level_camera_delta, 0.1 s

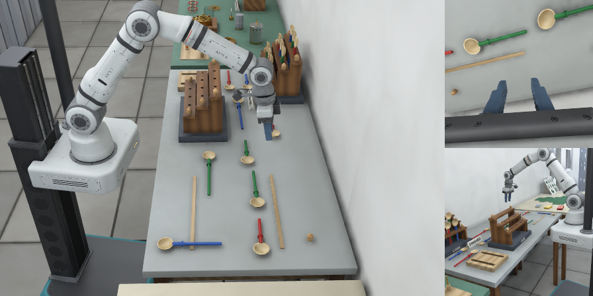R 155 919 1301, 16 99 -2, 13 0 99, 38. Base. Camera 1969, 0 60 80, 100 0 0

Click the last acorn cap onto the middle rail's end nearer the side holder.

R517514450500502498500 B500500500
